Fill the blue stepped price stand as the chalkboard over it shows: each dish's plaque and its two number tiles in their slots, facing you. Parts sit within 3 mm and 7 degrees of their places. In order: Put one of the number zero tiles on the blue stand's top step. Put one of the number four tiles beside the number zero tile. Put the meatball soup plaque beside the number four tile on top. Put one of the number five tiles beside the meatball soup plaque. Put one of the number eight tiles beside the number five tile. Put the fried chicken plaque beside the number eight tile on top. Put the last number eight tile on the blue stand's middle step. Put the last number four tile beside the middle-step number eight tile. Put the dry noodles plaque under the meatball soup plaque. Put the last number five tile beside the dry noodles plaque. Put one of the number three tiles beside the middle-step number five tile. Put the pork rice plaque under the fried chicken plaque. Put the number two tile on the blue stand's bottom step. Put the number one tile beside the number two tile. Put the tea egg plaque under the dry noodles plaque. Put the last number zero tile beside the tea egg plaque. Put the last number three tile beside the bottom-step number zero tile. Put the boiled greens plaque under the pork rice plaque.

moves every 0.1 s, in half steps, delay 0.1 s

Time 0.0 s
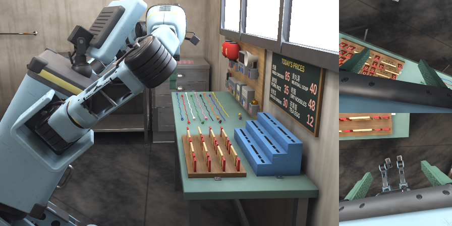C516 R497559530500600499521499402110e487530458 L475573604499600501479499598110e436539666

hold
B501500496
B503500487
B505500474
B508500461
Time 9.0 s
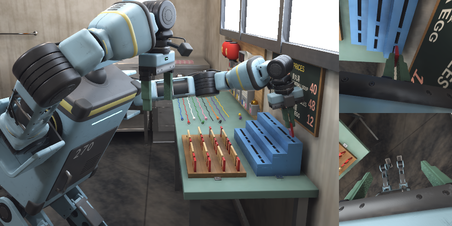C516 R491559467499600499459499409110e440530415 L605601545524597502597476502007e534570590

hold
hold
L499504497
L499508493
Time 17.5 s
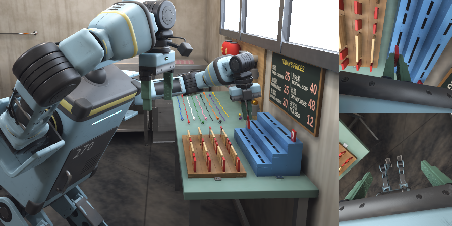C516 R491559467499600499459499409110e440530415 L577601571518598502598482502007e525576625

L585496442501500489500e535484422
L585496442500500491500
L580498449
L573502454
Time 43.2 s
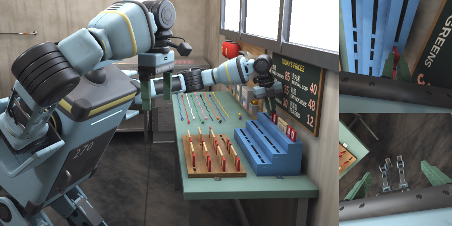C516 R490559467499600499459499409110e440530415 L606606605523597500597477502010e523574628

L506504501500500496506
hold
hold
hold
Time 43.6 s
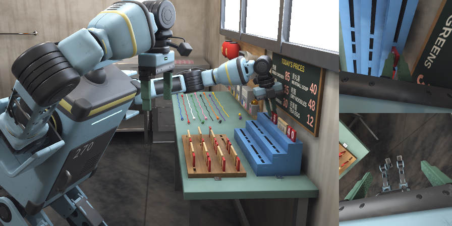C516 R490559467499600499459499409110e440530415 L606607605524597500597476502011e523574629

hold
L504504500501500498490
L504504500501500498511
hold
hold
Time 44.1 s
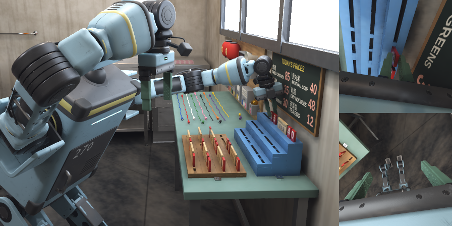C516 R491559467499600499459499409110e440530415 L607607605524597501597476502022e523574629

hold
L499496502
L496480500
L487462498
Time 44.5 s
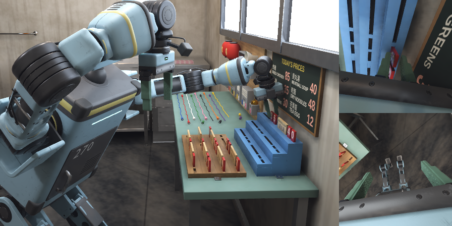C516 R491559467499600499459499409110e440530415 L607606605525597501597475502022e523573629

L460456486
L432464475499500502500
L414486465500500504500
L405506458500500509500e470504541
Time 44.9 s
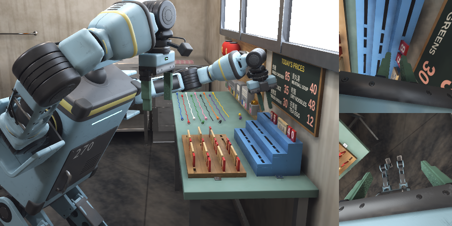C516 R491559467499600499459499409110e440530415 L596598602525597500597475502022e520572633

L402522455500500513500e474502534
L404526456499500515500
L404532456500500518500
L405534456499500520500
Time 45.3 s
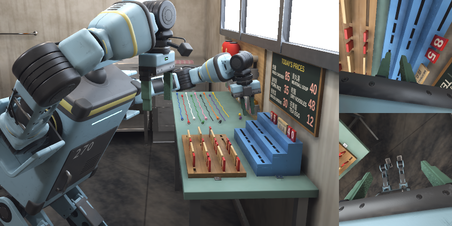C516 R491559467499600499459499409110e440530415 L573603591515599501599485502022e513574642

L404536456499500520500
L405538456500500518500
L407542457499500515500
L409544458499500511500
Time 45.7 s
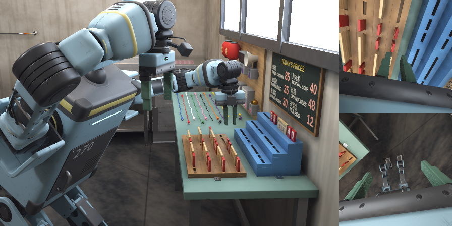C516 R491559467499600499459499409110e440530415 L553611582503600501600497502022e511576644

L411550459498498508500
L416558462
L433564468
L449568476
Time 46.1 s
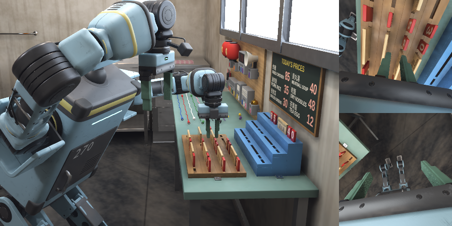C516 R491559467499600499459499409110e440530415 L536623574500600501600499503022e509579646

L473556486
L491536495e499502497
L498518499
hold
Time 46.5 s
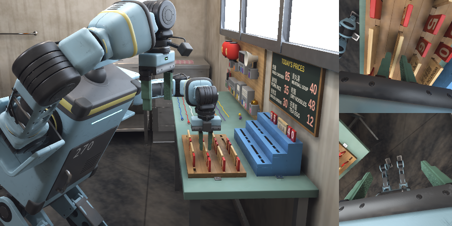C516 R491558467499600499459499409110e440529415 L532632573500600500600500503022e509581646

hold
hold
L502498501502500501478
hold
L500500500
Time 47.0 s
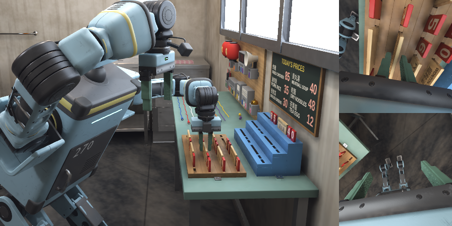C516 R491559467499600499459499409110e440529415 L532632573500600501600500503012e509581646

hold
L500498500
L500480500
L500458500
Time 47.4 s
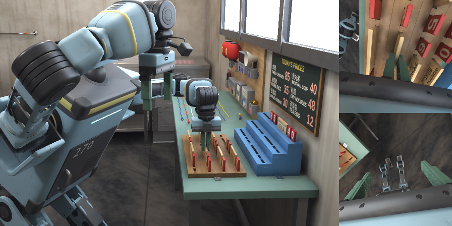C516 R491559467499600499459499409110e440529415 L532631573499600501600501502007e509581646

L507430504
L515408510
L530404524
L544416536498500499500
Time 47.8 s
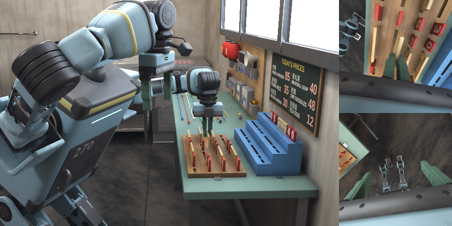C516 R491559467499600499459499409110e440529415 L536613575500600501600500502007e510576645

L559432548499500497500
L569448558500500496500
L576464563500500491500
L576476566502500487500
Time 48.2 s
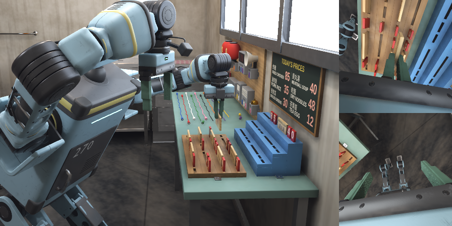C516 R491559467499600499459499409110e440529415 L550601587503600500600497502007e509574647

L578488567503500486500
L580494568502500483500
L580500568500500482500
Re499500502 L582502569500500482500e491496509
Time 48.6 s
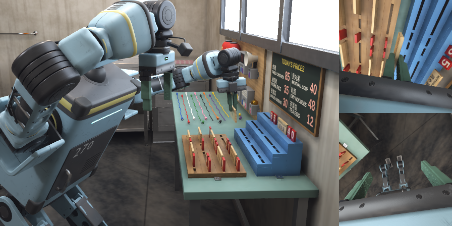C516 R491559467499600499459499409110e440529415 L567599601513599500599487502007e507574648

L583504567502500483500e499496502
L584502565501500485500e507498495
L586504564501500489500e516498486
L585506561502500492500
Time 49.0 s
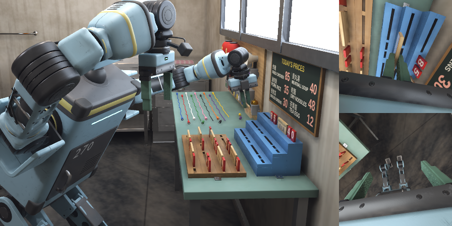C516 R491559467499600499459499409110e440529415 L585599615522598500597478502007e508574647

L586508552
L578510540
L561510522
L539508507
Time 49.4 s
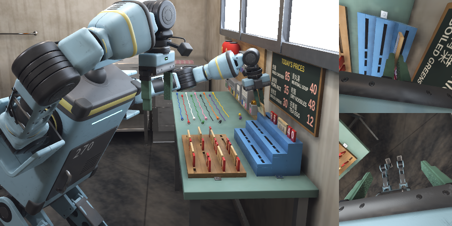C516 R491559467499600499459499409110e440529415 L601601624524597500597476502007e516573638

L521504499
hold
L500502500
hold
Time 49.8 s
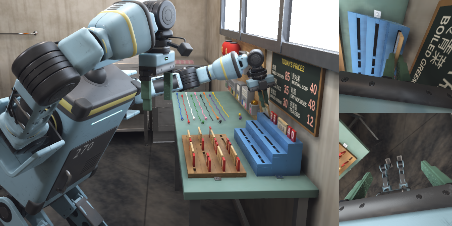C516 R491559467499600499459499409110e440529415 L603602624524597501597476502007e518573636

L500502500500500500506
L502504501
L501508503
L499512502
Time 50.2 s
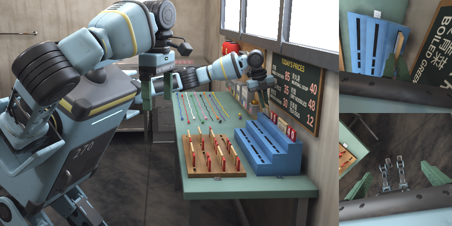C516 R491559467499600499459499409110e440529415 L603603624524597501597476502008e518573637

L500512500
L503510499
L504508500
L507506499
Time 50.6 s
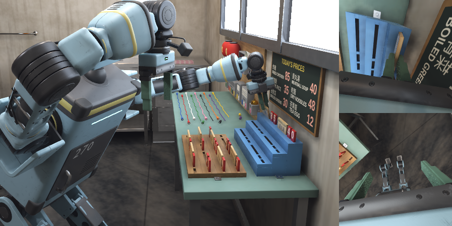C516 R491559467499600499459499409110e440529415 L604605624524597501597476502008e517574637

L511506501
L513506500
L515508501
L516508499500500496506
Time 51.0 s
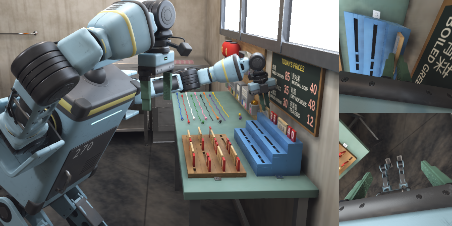C516 R490559467499600499459499409110e440529415 L605606625523597501597477502009e519574634

L513508500
L509508500499500497506
hold
L504506500
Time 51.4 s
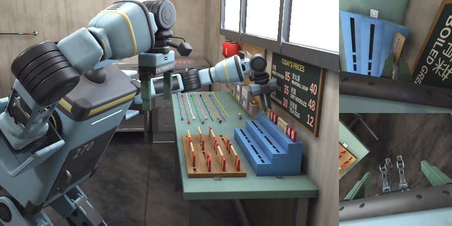C516 R490559467499600499459499409110e440529415 L606607625524597500597476502011e520574634

hold
hold
L504506500501500498490
L504506500501500498511
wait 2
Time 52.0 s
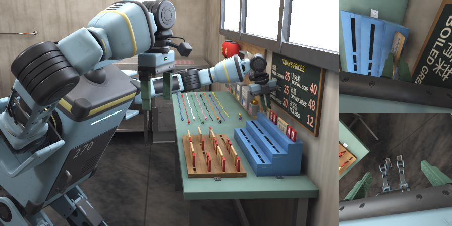C516 R490559467499600499459499409110e440529415 L606607624524597501597476502020e520574634

hold
L498494499
L496480500
L490464497
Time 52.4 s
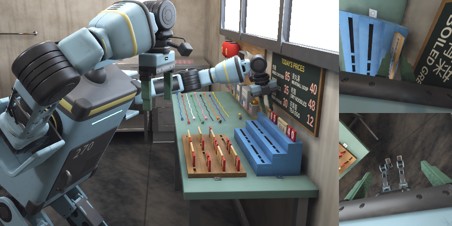C516 R491559467499600499459499409110e440529415 L606607624524597501597476502022e519574634

L468458479
L444460460
L429476446e468500542
L423492436500500504500e468500537
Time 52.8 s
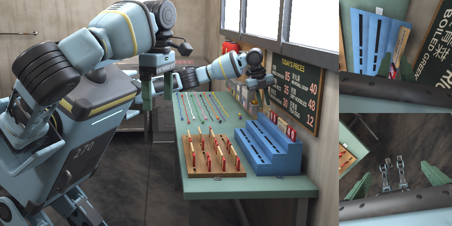C516 R491559467499600499459499409110e440529415 L598598619525597501597475502022e514573640

L418506431499500506500
L418512431500500509500
L417514429499500511500
L419516430498500513500
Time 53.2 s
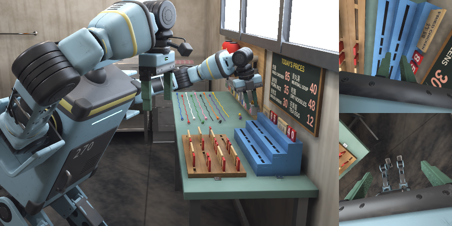C516 R491559467499600499459499409110e440529415 L580599604521598502598479502022e510574645

L421518431497500514500
L421520431499500515500
L419522430500500513500
L421524431500502513500e509500491
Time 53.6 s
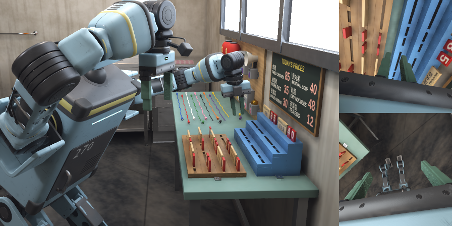C516 R491559467499600499459499409110e440529415 L565602592514599501599486502022e510575645

L421524431500502513500e514498487
L421524431498500513500
L423528432499500511500
L423530432500500509500
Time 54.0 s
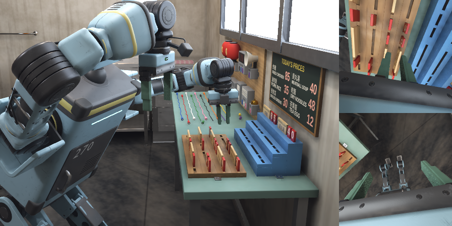C516 R491559467499600499459499409110e440530415 L546608575504600501600496502022e514576641

L424536432501500507500
L425540435499500506500
L428546439498500504500e525512463
L434552444e524516465
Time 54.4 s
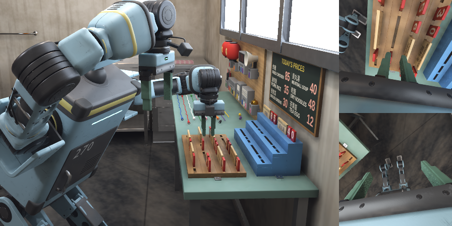C516 R491559467499600499459499409110e440529415 L530616561500600501600500502022e519578634

L449562454e521522468
L464566468
L481554484
L494536495
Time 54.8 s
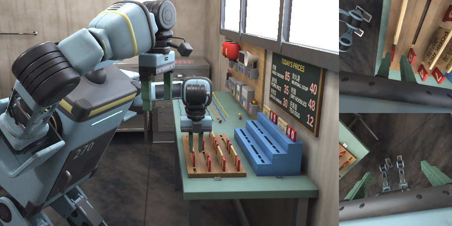C516 R491559467499600499459499409110e440530415 L520629553500600501600500502022e523584629

L500516500
hold
L500500500
hold
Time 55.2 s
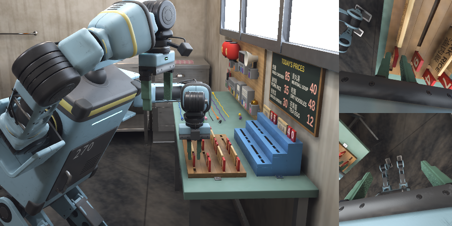C516 R491559467499600499459499409110e440530415 L519632552500600501600500502022e523585629

L500500500500500500478
hold
hold
hold
L500496500
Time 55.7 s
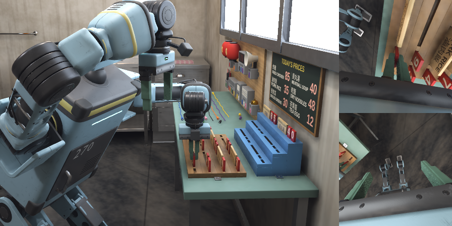C516 R491559467499600499459499409110e440530415 L519632553500600501600500502007e523585629

L500478500
L503456499
L514428498
L530408495
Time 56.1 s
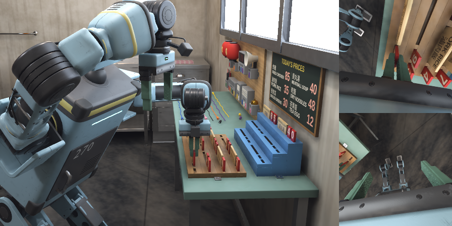C516 R491559467499600499459499409110e440530415 L520626552500600501600500502007e523581628

L556414491e512462481
L580434489e513468475
L598456487e513472475
L606474486e514470469
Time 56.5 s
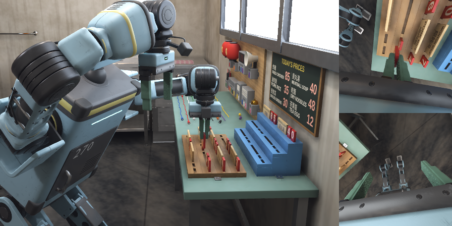C516 R491558467499600499459499409110e440529415 L534609550499600501600501502007e526574623

L610490486e515484467
L613500486e518492455
Re503504499 L613506486
L613508486
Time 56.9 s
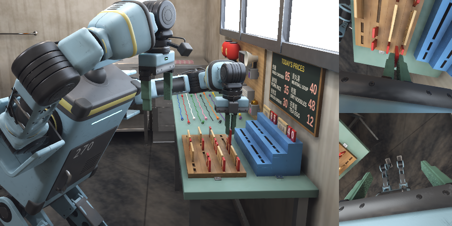C516 R491558467499600499459499409110e440529415 L557607547499600501600501502007e530571614

L613512486
L612508487
L606512491e511488429
L596514493
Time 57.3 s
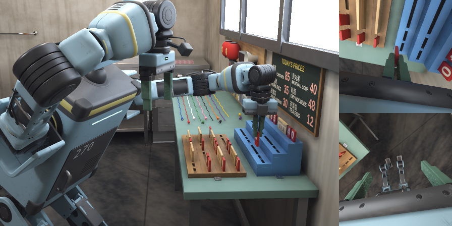C516 R491559467499600499459499409110e440530415 L578608544498600501600502502007e533572603

L570514495
L543514499
L521506502
hold
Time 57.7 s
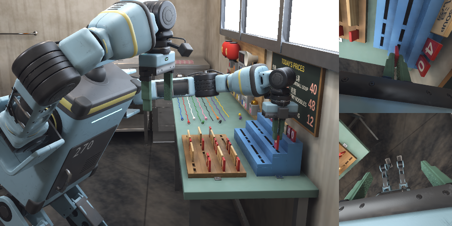C516 R491559467499600499459499409110e440529415 L594611543499600501600501502007e534570589

hold
L500502500
hold
hold
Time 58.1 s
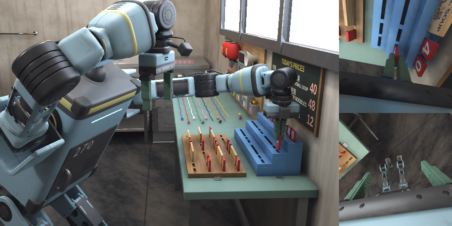C516 R491559467499600499459499409110e440529415 L594611543500600501600500502007e534570589

L500502500
L500508500
L500512500
L500512500
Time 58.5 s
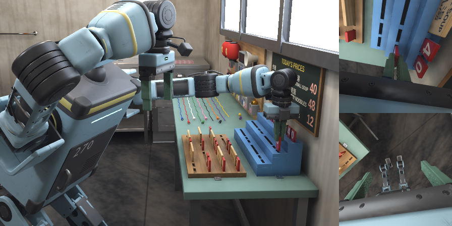C516 R491559467499600499459499409110e440529415 L594612543500600501600500502007e534570589

L500510500
L500512500
L500512500
L500512500
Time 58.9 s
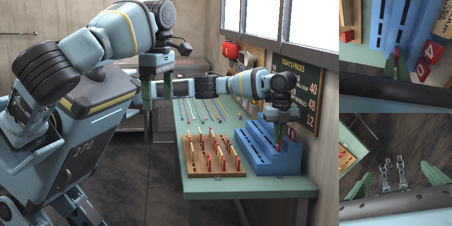C516 R491559467499600499459499409110e440529415 L594615543500600501600500502007e534571590

L500510500500500500515
L500508500
hold
hold
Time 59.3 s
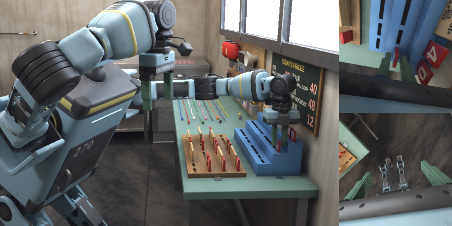C516 R491559467499600499459499409110e440529415 L594617543500600501600500502022e534573590

hold
hold
L500482500
L497460501
L479440498
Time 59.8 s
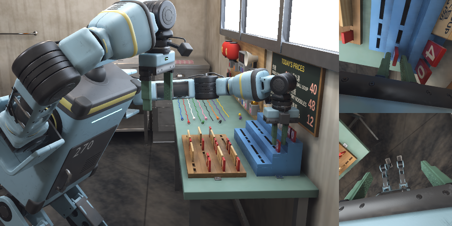C516 R491559467499600499459499409110e440529415 L594613544500600501600500502022e534571590

L457438496
L434462498
L414496497e490510569
L404522498e490516569
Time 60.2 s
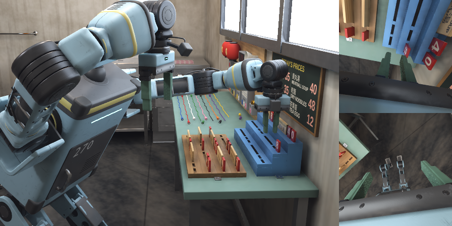C516 R491559467499600499459499409110e440529415 L581605543500600501600499502022e533569600

L403536498
L403544496
L406548495
L412558496
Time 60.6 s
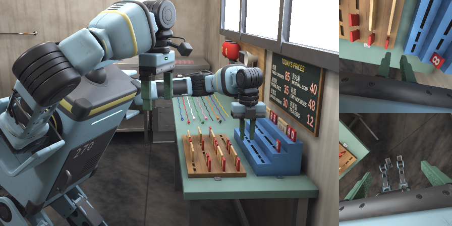C516 R491558467499600499459499409110e440530415 L560613542501600501600499502022e531575611

L421564496
L437570497
L456572498e492524516
L479558498e495520506
